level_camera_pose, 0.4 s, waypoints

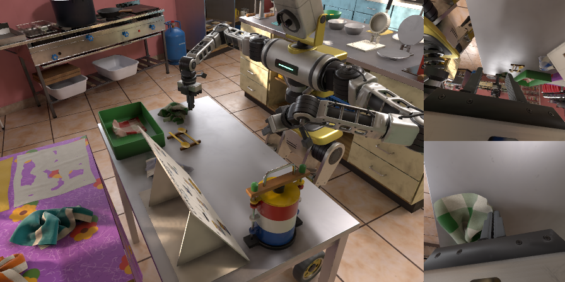R -125 699 1356, 0 100 0, 79 0 -62, 2. L 181 550 878, -26 71 66, -93 0 -37, 51. Base. Camera 757, -2 56 83, 100 4 0
R469675589500600500579500438002 L545637470474571566407500463051 B500500500

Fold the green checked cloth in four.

R470667593502600500571498430000
